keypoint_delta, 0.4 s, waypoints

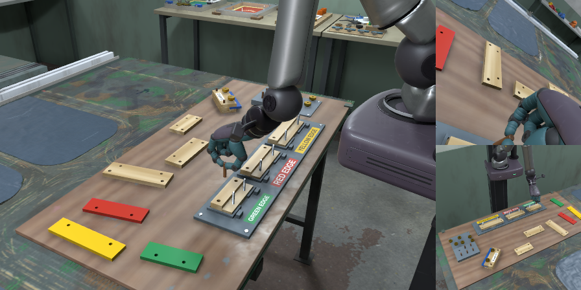R 22 507 779, -5 100 4, -76 -7 65, 0, tips 18 36 106, 19 54 108, 6 45 63, -10 42 56, -22 42 51. Base. Camera 602, 1 50 87, 100 -1 0

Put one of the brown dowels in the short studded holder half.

R487533460503500496496500502t500505498i501494497m500499500r500500500l500500500 B500500500
